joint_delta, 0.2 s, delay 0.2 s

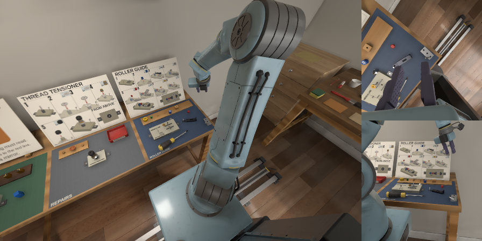R joints 52 21 33 116 -59 46 -142, 465 -252 238, 13 -36 -92, -62 -75 21, 30. Torso joints 551. Camera 7 148 713, 55 -30 -78, -48 -88 0

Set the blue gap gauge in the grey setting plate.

R476590550502494382446500
